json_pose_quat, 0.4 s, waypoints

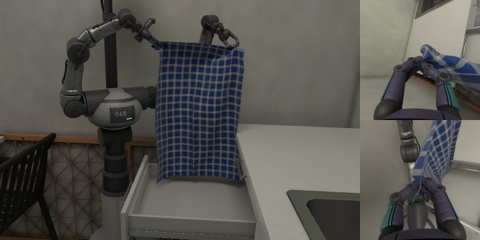R 134 153 1291, -11 82 -56, 96 -6 -28, 0, tips 0 -6 97, 8 2 98, -8 2 98. L 269 459 1291, 80 27 -54, -26 -66 -71, 0, tips 0 5 96, 8 -1 97, -8 -2 97. Camera 1380 -451 1382, -83 48 -29, 49 87 2
{"right": {"position": [0.134, 0.153, 1.291], "rotation": [0.400, -0.687, -0.556, -0.242], "gripper": 0.000, "thumb": [0.000, -0.006, 0.097], "index": [0.008, 0.002, 0.098], "middle": [-0.008, 0.002, 0.098]}, "left": {"position": [0.269, 0.459, 1.291], "rotation": [0.296, -0.829, 0.290, -0.376], "gripper": 0.000, "thumb": [0.000, 0.005, 0.096], "index": [0.008, -0.001, 0.097], "middle": [-0.008, -0.002, 0.097]}}

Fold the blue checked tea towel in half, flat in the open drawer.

{"right": {"position": [0.130, 0.154, 1.310], "rotation": [0.397, -0.694, -0.552, -0.237], "thumb": [0.000, 0.014, 0.084], "index": [0.008, -0.016, 0.088], "middle": [-0.008, -0.016, 0.088]}, "left": {"position": [0.268, 0.481, 1.304], "rotation": [0.328, -0.820, 0.295, -0.364], "thumb": [0.000, -0.013, 0.085], "index": [0.008, 0.013, 0.089], "middle": [-0.008, 0.011, 0.089]}}
